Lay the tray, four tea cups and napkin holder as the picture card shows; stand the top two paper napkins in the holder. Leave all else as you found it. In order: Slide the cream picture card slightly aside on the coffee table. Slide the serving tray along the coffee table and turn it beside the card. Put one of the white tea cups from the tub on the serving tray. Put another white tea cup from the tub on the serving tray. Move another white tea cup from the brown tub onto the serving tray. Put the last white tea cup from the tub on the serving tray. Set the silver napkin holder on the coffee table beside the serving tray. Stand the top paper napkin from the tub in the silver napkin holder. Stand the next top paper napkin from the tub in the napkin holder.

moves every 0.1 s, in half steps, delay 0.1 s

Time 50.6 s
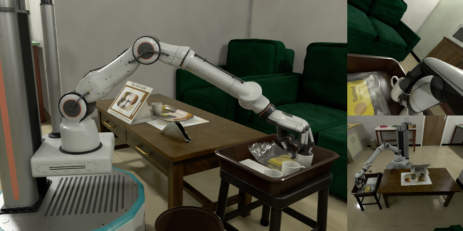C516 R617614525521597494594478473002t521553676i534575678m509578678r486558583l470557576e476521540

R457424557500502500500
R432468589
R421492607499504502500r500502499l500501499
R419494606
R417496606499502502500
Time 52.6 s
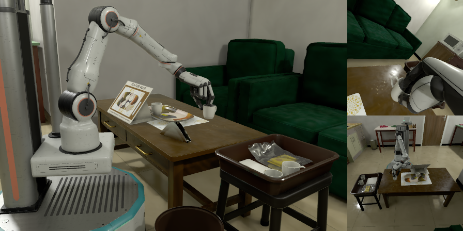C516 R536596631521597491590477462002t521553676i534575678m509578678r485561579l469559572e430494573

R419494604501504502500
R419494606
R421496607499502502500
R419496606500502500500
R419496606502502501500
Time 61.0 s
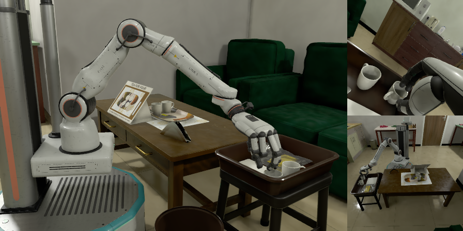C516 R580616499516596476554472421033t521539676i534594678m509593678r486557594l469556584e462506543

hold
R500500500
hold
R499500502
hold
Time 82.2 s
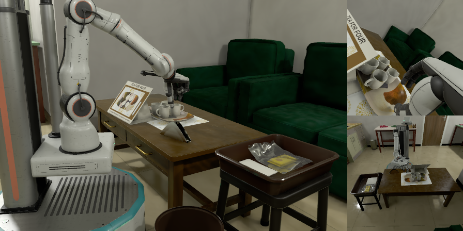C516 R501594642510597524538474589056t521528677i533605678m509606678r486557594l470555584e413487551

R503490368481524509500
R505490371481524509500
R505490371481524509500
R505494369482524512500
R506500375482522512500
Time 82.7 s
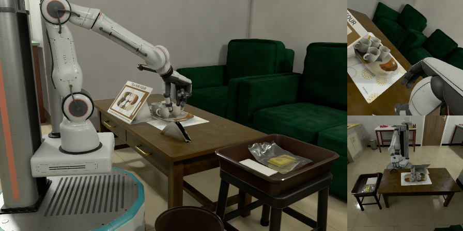C516 R502591605506599509560489580056t521528677i533605678m509606678r486557594l470555584e394487543

R505518400485518510500
R503538443490510507500
R501540475493504504500
R500520492
hold
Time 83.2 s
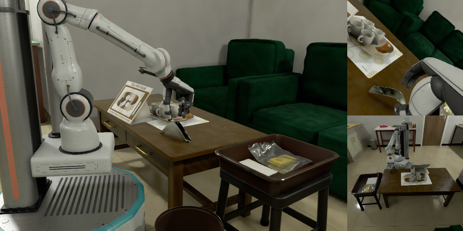C516 R502597587500600501569499573056t521528677i533605678m509606678r486557594l470555584e392487544

hold
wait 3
R500500500
hold
hold
R500504500t501502500m500499500
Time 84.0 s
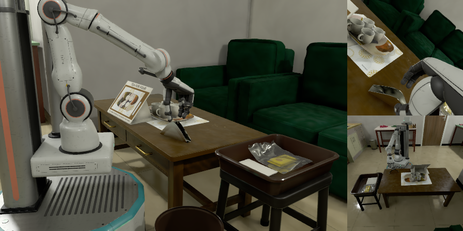C516 R502597587500600500569500573056t521528677i533605678m509606678r486557594l470555584e392487544

R495522503t501507500i500496500m500495500
R493540504t500506500
R491546504t500505500i500496500m500495500
R493542504t500504500i500496500m500495500
R495526503t500504500i500496500m500495500
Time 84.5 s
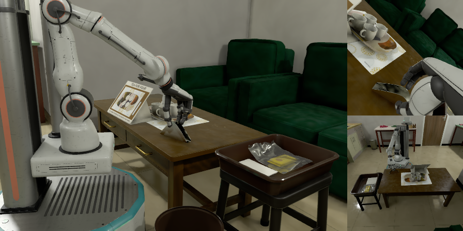C516 R501606588500600500569500573044t521535677i533600678m509600678r486557594l470555584e395487545

R498506499t500504500i500496500m500495500
Rt500504500i500496500m500495500
Rt500504500i500496500m500495500
Rt500504500i500496500m500494500
Rt500505500i500496500m500494500
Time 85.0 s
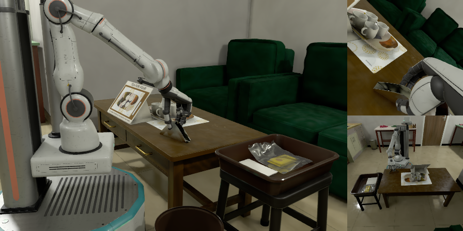C516 R500608588500600500569500573030t522541677i533594678m509591678r486557594l470555584e397487545

Rt500501500i500496500m500499500
Rt499499499i500496500
Ri500499500
Rt500506499m500496499r500500499
Rt501511498i500499499m499494498r500501496l500501497
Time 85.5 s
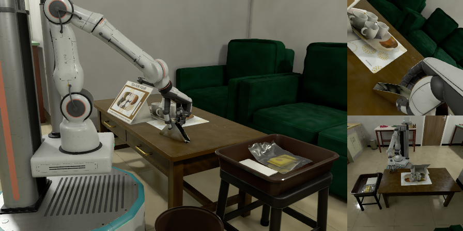C516 R500608588500600500569500573028t521540676i533590678m509590678r486557594l470555584e397487545

Rt501513498i500497499m499494498r500500496l501501496
Rr500500496
Rt501510498i499496499m500493498r500500496l501501497
R500494500r500500496l501501497
R500486500r500501496l500501497
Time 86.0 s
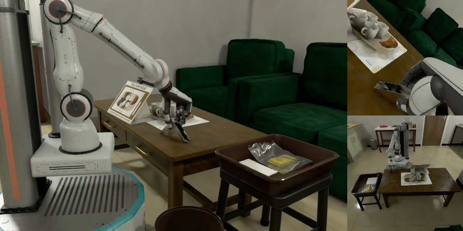C516 R500608588500600500569500573025t522543677i533590678m509589679r486557588l470557579e397487545

R500464500r500501496l500501497
R501438502500502500500
R506408508500506500500t500510497r499501496l500501497
R513398514500512500500
R521428522500524500500r499501497l500501497
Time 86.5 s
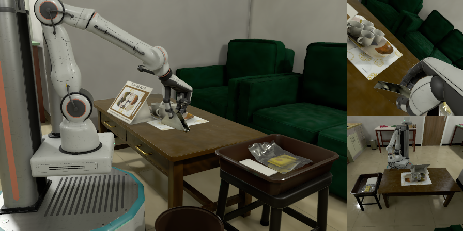C516 R501592589501600500571500570025t522543677i533590678m509589679r486558582l469559574e389488543

R528470533501532502500
R529494537501532502500r500502499
R528498535500532500500
R526500532501532498500
R524502534501532498500
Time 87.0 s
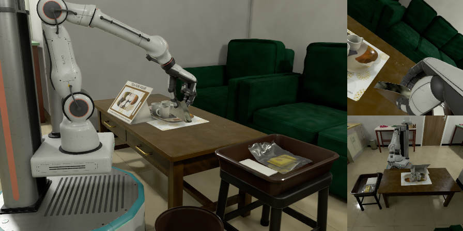C516 R509586598499600500588501547025t522543676i533590678m509589679r486560580l469560572e391488541

R520504533501532498500
R519502530501532498500
R518504532500534500500
R519504534500540500500
R519506536501544498500
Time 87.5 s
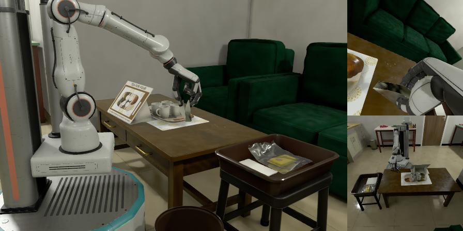C516 R514587606499600500599501516025t522543676i533590678m509589679r486560580l469560572e400486543

R517504536501546498500t499510498i500496499r499501499
R512504532500546500500
R508504529500546500500
R507506529500546500500
R503506528500544500500
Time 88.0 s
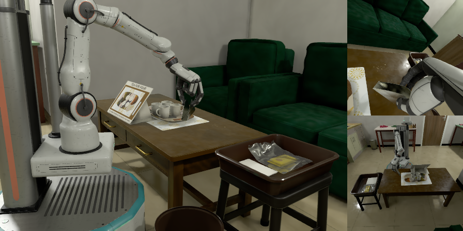C516 R519588616500600500596500472025t522543677i533590678m509589679r485561579l469560572e413487553

R497506524499544502500
R494506521499546502500
R492506521499546502500
R488506520499544502500
R487516517501542502500
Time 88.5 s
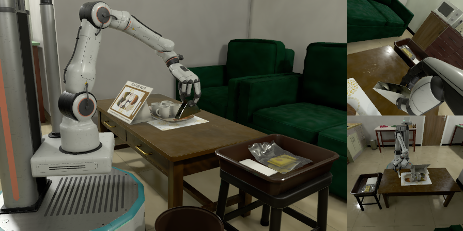C516 R518590622501600500575499434025t522543677i533590678m509589679r485561579l469560572e424490566

R486534513501538502500
R490550507499526502500
R495560505499512502500
R498558501
R499550498
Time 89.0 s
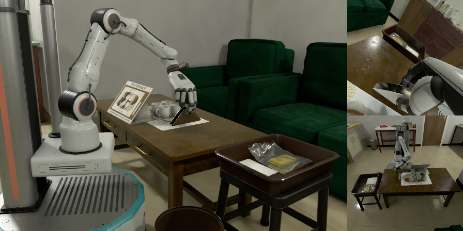C516 R515602625500600500556500417025t522543677i533590678m509589679r485561579l469560572e431496577

R499532498
R499512498
hold
hold
R500498500
hold
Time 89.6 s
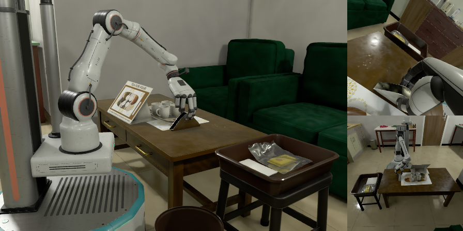C516 R515608625500600500556500417025t522543677i533590678m509588678r485561579l469560572e433497579

hold
R499498498
hold
R500498500
R500498500
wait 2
Rt500508498i500497499m500495497r501501500l499500500
Rt500503499i500499500m500498499r501500500
Rt500499500i500501500m500501500
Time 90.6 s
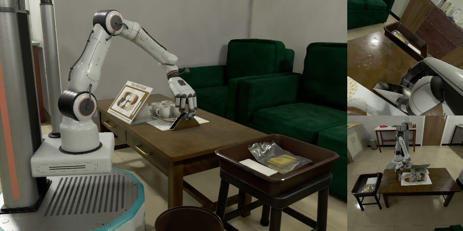C516 R515608625500600500556500417025t522543677i534590678m509589678r486561579l468560572e433497579

Rt500499500
Rt500499500i500502500m500502500
Rt500498500i500503500m500503500r499500500l501500500
Rt500495500i500506500m500506500r499499501l501499501
Rt500495500m500507500r499500505l502497506
Rm500504500r500498505l501498505
Rr500498509l501498508
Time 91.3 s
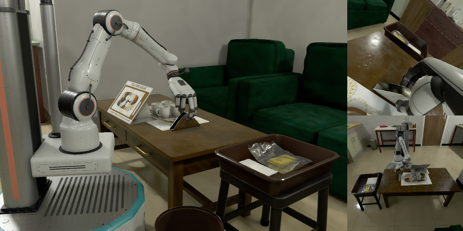C516 R515608625500600500556500417038t521536677i534596678m509596678r486560581l469558574e433497579

Rr500498507
Rr500501505l501499506
Rr500500503l501500502
Rl501500502
Rr500499502
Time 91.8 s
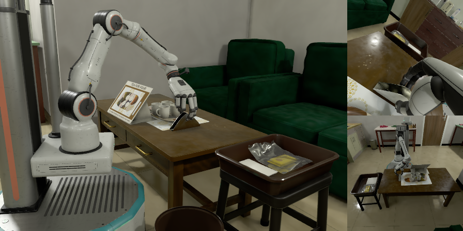C516 R515608625500600500556500417040t521535677i534597678m509597678r486558592l470556583e433497579

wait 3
R499498498
R499498498500502500500
hold
hold
R499470498t500504500i500496501m500496500
R500438494t500505499i500499500m500497499
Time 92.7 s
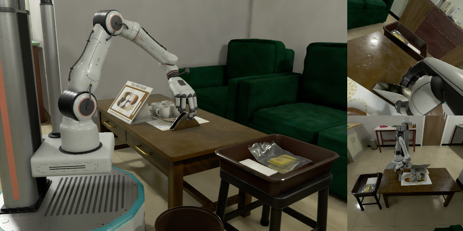C516 R515608625500600500556500417040t521535677i534597678m509597678r486558593l470556584e433497579

R514412479501494498500t500503500i500499500m500497500
R531408457500490500500t500502500i500498500m500499500
R553448428500484500500t500505499i500496499m500497499r500500498l500500498
R574496404500478500500t500501500i500498500m500499500r500500501l501500500
R581526396498474499500t500499500l500500501
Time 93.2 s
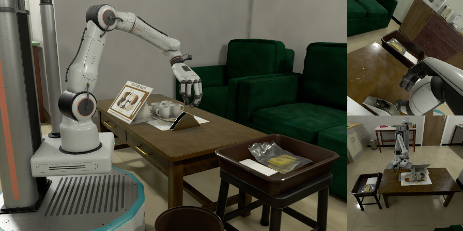C516 R522589616500600500562500421031t522541677i534593678m509593678r486558593l470556584e428492569

R581528394499474498500m500501500
R579532395499476496500
R579532395499476496500
R579532395499476496500
R579530395499476496500
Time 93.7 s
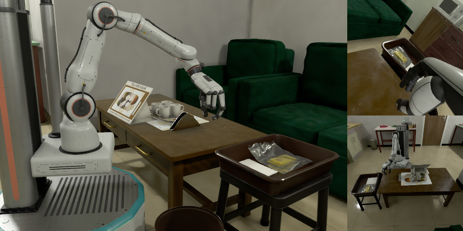C516 R544597588499600500579501439031t521540676i534593678m509593677r486558594l469556585e432491560

R579534393499474496500
R579532393499474496500
R582532392500476494500
R581530396500476494500
R576530399499478496500
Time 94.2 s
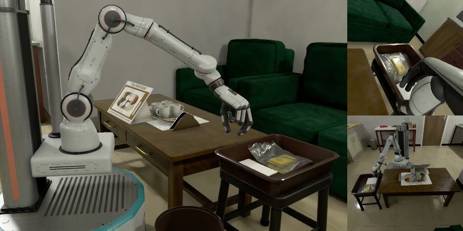C516 R566606559499600500592501460032t521540676i534593678m509593677r486558594l469556585e444495553

R575530401499478496500
R569532407499480496500
R566536411499480496500
R553542430500484494500
R530552459500492494500
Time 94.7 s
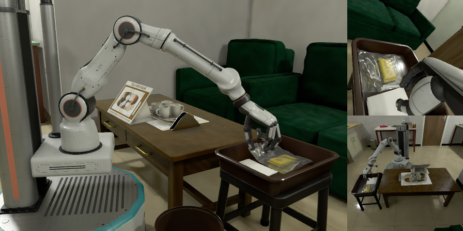C516 R586615534499600500598501481032t521540676i534593678m509593677r486558594l469556585e461505542

R513544483
R503522497
R500504500
R498502499500500500500
hold
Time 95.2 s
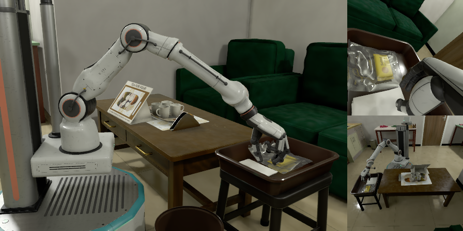C516 R591623528502600500599498485032t521540676i534593678m509593677r486558594l469556585e466510539

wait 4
R499498502
hold
hold
hold
R498500501
R498504501500502500500
R499508502
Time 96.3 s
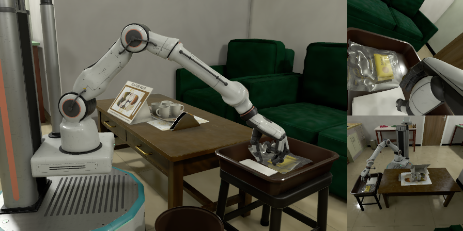C516 R591624528501600500599499485032t521540676i534593678m509593677r486558594l469556585e466510539

R500510500500502500500
R498508499
R498508499501502498500
R498508501501504498500
R498508501500504500500
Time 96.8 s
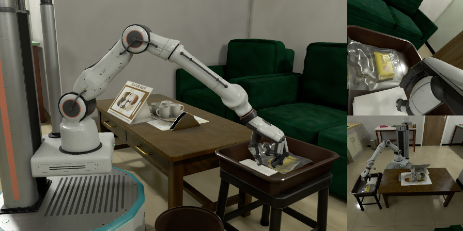C516 R591627528501600500599499483032t521540676i534593678m509593677r486558594l469556585e467511539

R499506502
R500508500500502500500
R500508500
R498506499500502500500
R498504499
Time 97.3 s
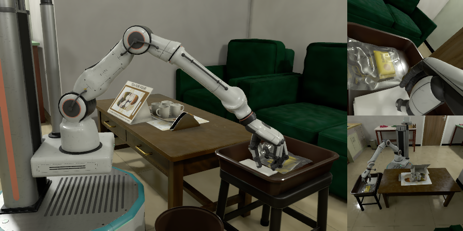C516 R591630529501600500598499480032t521540676i534593678m509593677r486558594l469556585e468512540

R498502499
R498502499
hold
R500500500
R500500500
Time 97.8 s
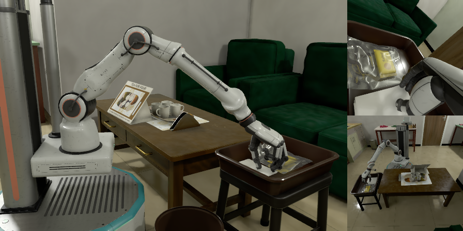C516 R590631529501600500598499480032t521540676i534593678m509593677r486558594l469556585e469512540

hold
R498500499
hold
R500500500
R500502500
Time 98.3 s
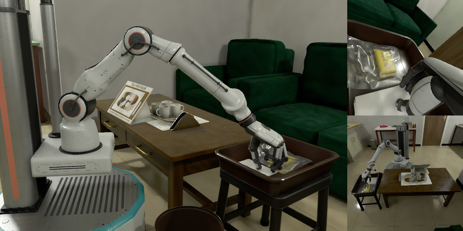C516 R590631529501600500598499480032t522540676i534593678m509593677r486558594l469556585e469513540

hold
hold
R498498499
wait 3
Rt499499500
hold
R498500501t500504500i500495500m500496500
R496502501498500499500
R494502500t500504500i500494500m500496500
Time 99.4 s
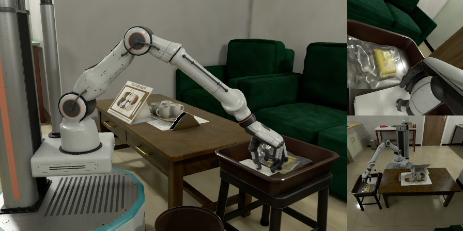C516 R590631529501600500598499480030t521541676i534592678m509592678r486558594l469556585e469513540

R491504502t500504500i500495500m500496500
R491504502t500504500m500496500
R492502500t500503500m500496500
R494504500t500501500i500498499m500499500r500500499
Rt500505499i499495499m500498499r500500497l501500498
